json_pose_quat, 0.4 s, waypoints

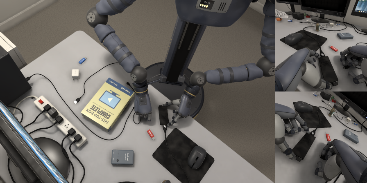R 424 -167 -2, -7 20 -98, 98 20 -3, 11, tips 18 28 107, 18 66 108, 6 43 74, -10 41 64, -22 39 58. L 426 -77 13, 16 -62 -77, -97 -25 0, 61, tips 16 5 124, 15 -97 125, 7 -45 63, -10 -43 56, -22 -42 51. Base. Camera 880 -230 1028, -48 0 -88, -14 99 7
{"right": {"position": [0.424, -0.167, -0.002], "rotation": [0.091, -0.631, -0.769, -0.053], "gripper": 0.011, "thumb": [0.018, 0.028, 0.107], "index": [0.018, 0.066, 0.108], "middle": [0.006, 0.043, 0.074], "ring": [-0.010, 0.041, 0.064], "little": [-0.022, 0.039, 0.058]}, "left": {"position": [0.426, -0.077, 0.013], "rotation": [0.207, 0.742, -0.578, 0.270], "gripper": 0.061, "thumb": [0.016, 0.005, 0.124], "index": [0.015, -0.097, 0.125], "middle": [0.007, -0.045, 0.063], "ring": [-0.010, -0.043, 0.056], "little": [-0.022, -0.042, 0.051]}, "base": [0.000, 0.000, 0.000]}

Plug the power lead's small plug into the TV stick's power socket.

{"right": {"position": [0.424, -0.167, 0.001], "rotation": [0.087, -0.631, -0.769, -0.055], "ring": [-0.010, 0.040, 0.066], "little": [-0.021, 0.039, 0.059]}, "left": {"position": [0.427, -0.077, 0.012], "rotation": [0.206, 0.742, -0.578, 0.271], "gripper": 0.046, "thumb": [0.016, -0.028, 0.124], "index": [0.017, -0.065, 0.125]}}
